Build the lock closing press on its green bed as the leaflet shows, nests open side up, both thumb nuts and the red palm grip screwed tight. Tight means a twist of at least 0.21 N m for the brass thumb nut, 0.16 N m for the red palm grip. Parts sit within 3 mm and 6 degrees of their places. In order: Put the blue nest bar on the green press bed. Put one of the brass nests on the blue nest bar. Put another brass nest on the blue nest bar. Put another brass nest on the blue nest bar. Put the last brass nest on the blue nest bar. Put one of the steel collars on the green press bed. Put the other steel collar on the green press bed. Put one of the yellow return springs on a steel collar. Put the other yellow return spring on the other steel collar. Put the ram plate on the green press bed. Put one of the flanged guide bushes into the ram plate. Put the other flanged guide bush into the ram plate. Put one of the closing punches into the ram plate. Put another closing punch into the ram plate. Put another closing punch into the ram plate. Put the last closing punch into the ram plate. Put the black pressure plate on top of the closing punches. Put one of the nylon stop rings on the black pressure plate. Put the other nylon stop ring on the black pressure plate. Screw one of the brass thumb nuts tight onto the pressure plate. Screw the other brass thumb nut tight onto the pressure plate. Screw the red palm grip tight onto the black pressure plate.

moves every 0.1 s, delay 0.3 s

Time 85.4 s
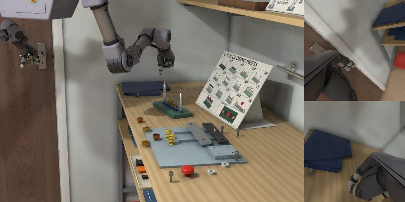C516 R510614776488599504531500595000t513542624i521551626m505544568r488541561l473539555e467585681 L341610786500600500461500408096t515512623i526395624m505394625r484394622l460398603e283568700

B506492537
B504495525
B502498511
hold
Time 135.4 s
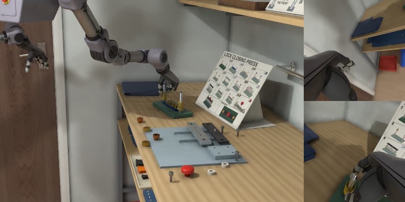C516 R517632753477594525587508549019t515523624i523570625m505544574r489540566l473538559e452572670 L358610763500600500439500421096t515512623i526395624m505394625r484394622l460398603e281568691

R500483500
hold
hold
hold
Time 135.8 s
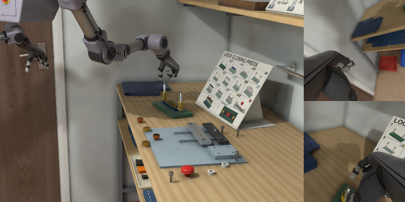C516 R517616753478594525587508549019t515523624i523570625m505544574r489540566l473537559e451573669 L358610763500600500439500421096t515512623i526395624m505394625r484394622l460398603e281568691

Rt500499501i500502501m500500501
Rt500492502i501510502m500501512
Rt500480502i502523502m500514535
Rt501472499i503527499m500537546
Rt501473497i502524497m500557537
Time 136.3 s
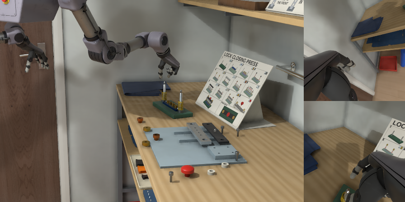C516 R517615753477594525587508549021t515522625i523572626m505544575r489540566l473537559e451572670 L358610763500600500439500421096t515512623i526395624m505394625r484394622l460398603e281568691

Ri501514497m500544517
Rt500492498m500526502
Rm500512499
hold
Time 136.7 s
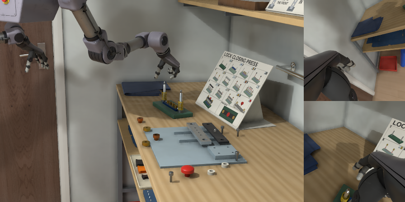C516 R517615753477594525587508549087t515492624i526602626m505587625r489540566l473537559e451572670 L358610763500600500439500421096t515512623i526395624m505394625r484394622l460398603e281568691

hold
hold
hold
hold
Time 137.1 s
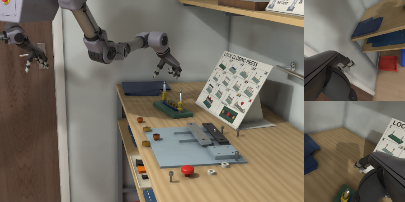C516 R517615753477594525587508549096t515488623i526605624m505606625r489540566l473537559e451572670 L358610763500600500439500421096t515512623i526395624m505394625r484394622l460398603e281568691

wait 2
R503500487499501499500t500505501i500497501m500498500
R507500473498502498500t500509501i499494501m500494500
R511500457497504497500t500512501i499491501m500491501
R514500450497504497500t500512501i499490500m500490501
R515501446497505497500t500511500i499490499m500489500
R515502445497505496500t500511500i499490500m500489500
